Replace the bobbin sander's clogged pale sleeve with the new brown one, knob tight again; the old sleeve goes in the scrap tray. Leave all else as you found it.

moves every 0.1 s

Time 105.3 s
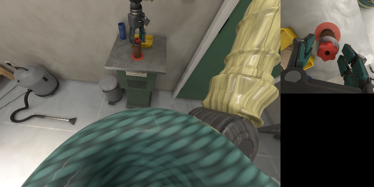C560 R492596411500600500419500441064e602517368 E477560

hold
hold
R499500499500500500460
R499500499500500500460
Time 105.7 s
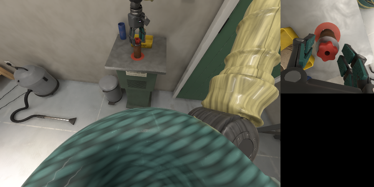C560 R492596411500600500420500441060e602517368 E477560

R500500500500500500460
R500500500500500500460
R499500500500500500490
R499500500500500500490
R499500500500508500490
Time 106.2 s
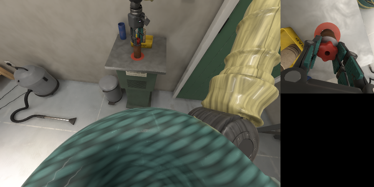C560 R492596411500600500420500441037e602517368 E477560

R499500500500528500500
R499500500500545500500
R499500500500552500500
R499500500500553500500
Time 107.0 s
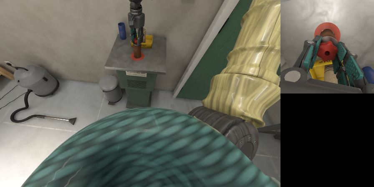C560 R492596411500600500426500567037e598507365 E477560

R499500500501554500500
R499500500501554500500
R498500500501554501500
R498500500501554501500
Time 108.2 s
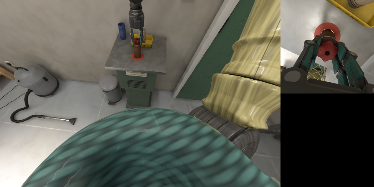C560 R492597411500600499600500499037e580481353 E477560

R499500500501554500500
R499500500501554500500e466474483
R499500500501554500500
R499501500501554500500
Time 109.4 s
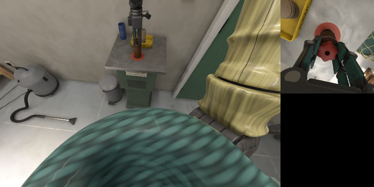C560 R492597411500600500511500401037e555464341 E477560

hold
hold
hold
R500500500500494500500e500500500
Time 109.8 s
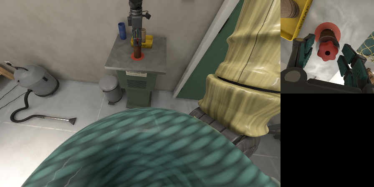C560 R492597411500600500511500401064e555464341 E477560

R500500500500474499500
R500500500500455499500
R501500500500447500500
R501500500500446500500
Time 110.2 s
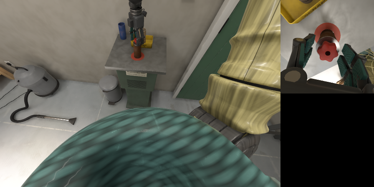C560 R492597411500600500563500422064e565470346 E477560

R500500499500446500500
R499500499500446500500
R499500500500447500500e527524514
R500501500500447500500
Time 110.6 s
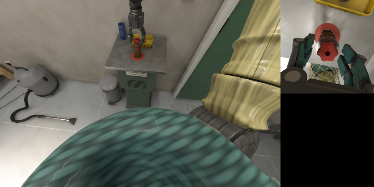C560 R492597411500600500600500492064e579480353 E477560

R499500500500447500500
R500500499500447500500
R500500500500447500500
R500500500499446500500
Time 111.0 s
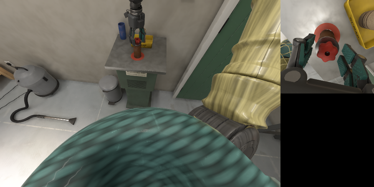C560 R492597411500600500576500565064e589491358 E477560

R499500500499446500500e513520509
R499500499500447500500
R500500499500446500500
R500499500500446500500
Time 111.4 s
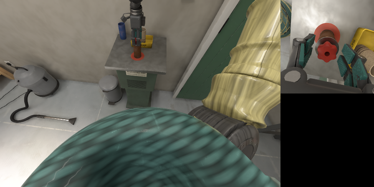C560 R492596411500600500505500600064e595500362 E477560

R500500500500447500500
R499500499500447499500
R499500499500446499500
R499500499500446500500
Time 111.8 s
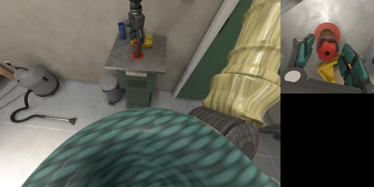C560 R492596411500600500431500573064e598507365 E477560

R500500500500446500500
R500500500500446500500
R499500500500446500500
R499500499500447500500
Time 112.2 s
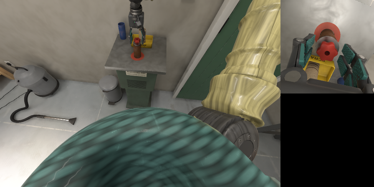C560 R492597411500600500400500501064e601514367 E477560

R500500499500448500500
R500500500500454499500
R499499500500472499500
hold
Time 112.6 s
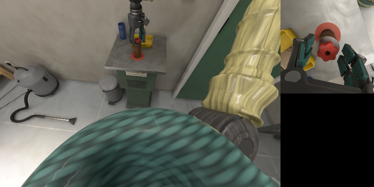C560 R492597411500600500419500441064e602518368 E477560

hold
hold
R500500500500500500460
R500500500500500500460
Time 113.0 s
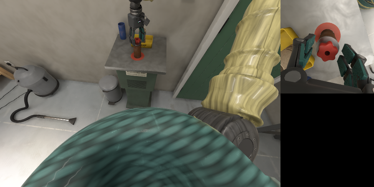C560 R492596411500600500420500440060e602518368 E477560

R500500500500500500460
R500500499500500500461
R500500500500505500500
R500500500500524500500
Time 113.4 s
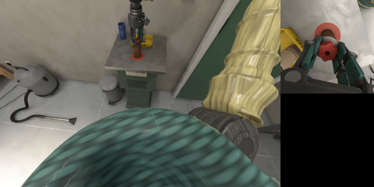C560 R492596411500600500418500443037e602518368 E477560

R500500500501542500500
R500500499500551501500
R499500499500554501500
R499500499501554500500
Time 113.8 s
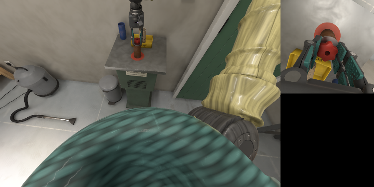C560 R492597411500600500400500509037e600513366 E477560

R499500499501554500500
R499500500501554501500
R499500500501554501500
R499500500501553500500
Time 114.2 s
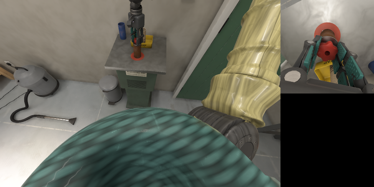C560 R492597411500600499438501578037e598507365 E477560

R499500500501553500500
R499500500501554500500
R499500500501554500500e490479492
R499500500501554500500
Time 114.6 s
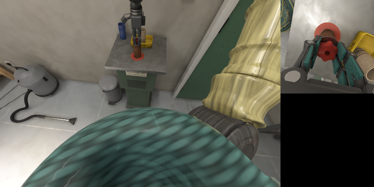C560 R492597411500600499513501599037e594500362 E477560

R499500500501553500500
R499500500501554500500
R499500500501554500500
R499500501501554500500e480474488
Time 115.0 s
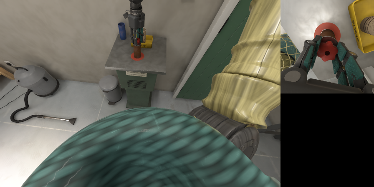C560 R492597411500600499580501559037e589491358 E477560

R499500501501554500500
R499500501501554500500
R499500501501554500500
R499500501501554500500
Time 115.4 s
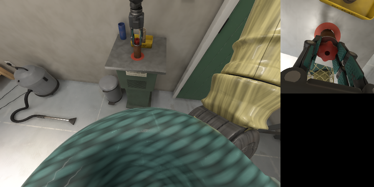C560 R492597411499600499598500483037e579480353 E477560

R499500501501553499500e468474484
R499501501500554499500
R499501501500554500500
R499501500500554499500e460475481
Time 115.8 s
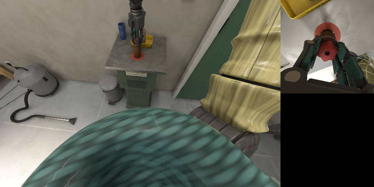C560 R492597411499600500556500417037e567470346 E477560

R500500500500550499500
R500500500500532499500
hold
R500500500
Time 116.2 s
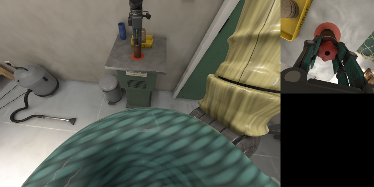C560 R492597411499600500511500401037e557465341 E477560

R500500500500500499500
hold
R500500500500500499527
hold
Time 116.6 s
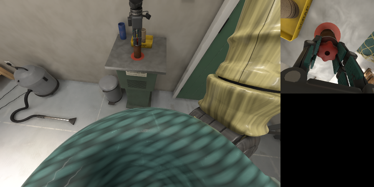C560 R492597411500600500511500401040e556465341 E477560

hold
hold
R499500500500496500500
R500500500500478500500
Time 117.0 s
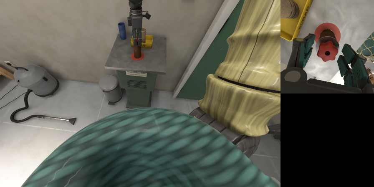C560 R492597411500600500513500401064e556465342 E477560

R500500500500458500500
R500500500500448500500
R500500500500446500500
R499500499500446500500e532523516
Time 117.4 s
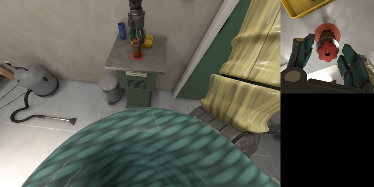C560 R492597411500600500574500433064e571473348 E477560

R500500499500446500500
R500500500500446500500
R500501500500446500500
R499500500500447500500
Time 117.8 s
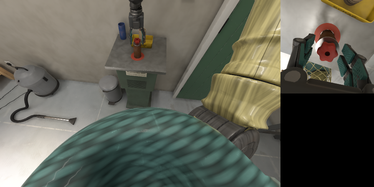C560 R492597411500600500600500508064e583484355 E477560

R499500499500447500500
R500500499500447500500
R500500500500446500500e514520509
R500500500500447499500
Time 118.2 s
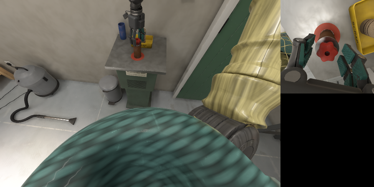C560 R492597411500600500564500577064e591494359 E477560

R499500499500447499500
R499500499500446500500
R500500500500446500500
R500500500500446500500
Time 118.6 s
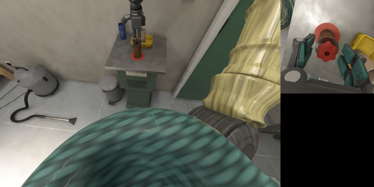C560 R492597411500600500489500599064e596502363 E477560

R499500499500446499500
R499499499500447499500
R500500500500447499500
R500500500499447500500
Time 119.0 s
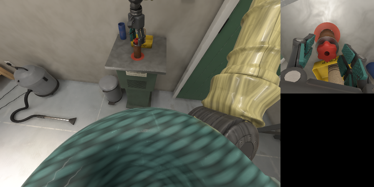C560 R492597411500600501421500561064e599509365 E477560

R500500500499446500500
R499500500500446500500
R499500499500447500500
R499500499500447500500
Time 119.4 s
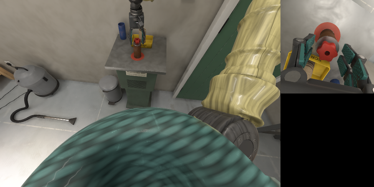C560 R492597411500600500401500485064e602516367 E477560

R500500500500451499500
R500500500500468500500
R499500499500488500500
hold
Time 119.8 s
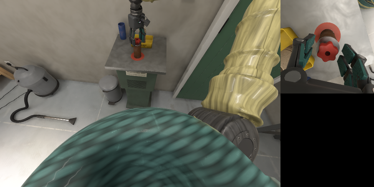C560 R492597411500600500420500440064e602519368 E477560

hold
R500499500500500500460
R500499500500500500460
R500500500500500500460
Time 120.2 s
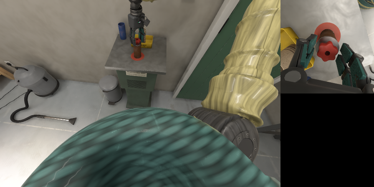C560 R492597411500600500420500441046e602518368 E477560

R499500499500500500460
R500500500500500500490
R500500500500500500490
R500500500500503500490
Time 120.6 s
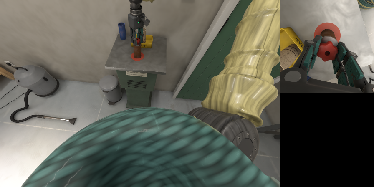C560 R492597411500600500419500441037e602518368 E477560

R500500500500520500500
R500500499500539500500
R499500499500550500500
R499500499500553500500
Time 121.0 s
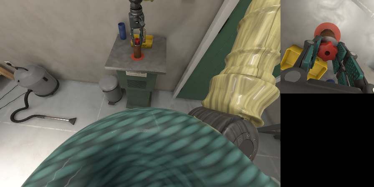C560 R492597411500600500400500495037e601515367 E477560

R499500499500554500500
R499500499500554500500
R499500500500554500500
R499500500501554500500
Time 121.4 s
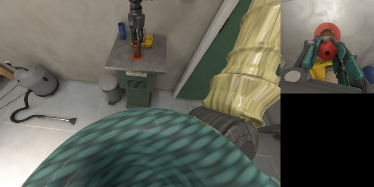C560 R492597411500600500427500569037e599509365 E477560

R499500500501554500500
R499500500501553500500
R499500500501553500500
R499500500501554500500
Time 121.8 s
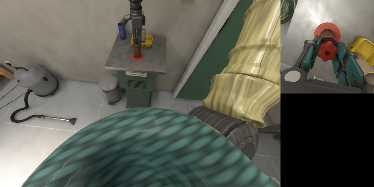C560 R492597411500600499499501600037e596503363 E477560

R499500500501554500500
R499500500501554500500
R499500500501554500500
R499500500501554500500e484476490
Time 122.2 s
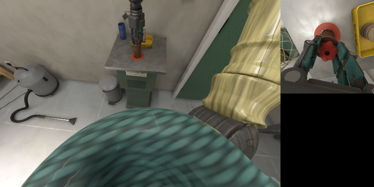C560 R492597411500600499571501570037e591495360 E477560

R499500500501554500500
R499501500501554500500
R499501501501553500500
R499501501501553500500e476474486
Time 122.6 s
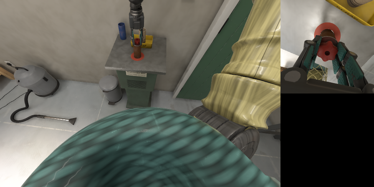C560 R492597411500600499600500497037e584485356 E477560

R499501501501554500500
R499501501501554500500
R499501500501553500500
R499501500500553500500
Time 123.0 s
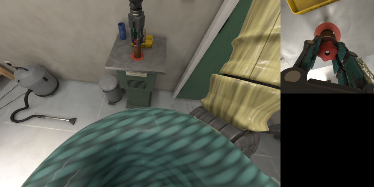C560 R492597411500600499567500426037e572474349 E477560

R499501500500554500500e462475482
R500501500500553499500
R500500500501536499500
hold
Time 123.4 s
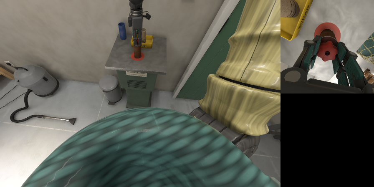C560 R492597411499600500511500401037e559466343 E477560

R500500500500502499500
hold
R500500500500500499527
hold
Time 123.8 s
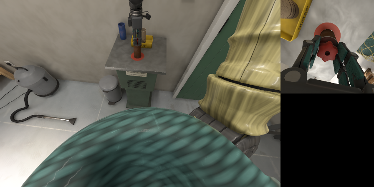C560 R492597411500600500511500401049e558466342 E477560

hold
hold
R499500500500498500500
R499500500500483500500
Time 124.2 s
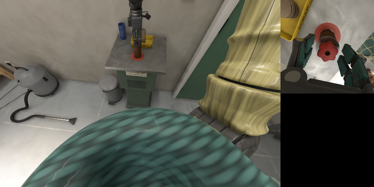C560 R492598411500600500515500401064e558466343 E477560

R500500500500463500500
R501500500500452500500
R500500500500449500500
R499500499500449500500
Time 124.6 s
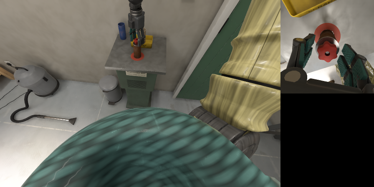C560 R492598411500600500576500435064e570473349 E477560

R499500499500450500500
R500500500500450500500
R500500500500450500500e523522512
R500500500500449500500
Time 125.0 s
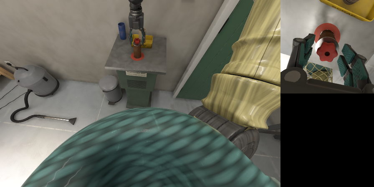C560 R492598411500600500600500504064e582483354 E477560

R499500499500449500500
R499500499500449500500
R500500500500450500500
R500500500500450500500
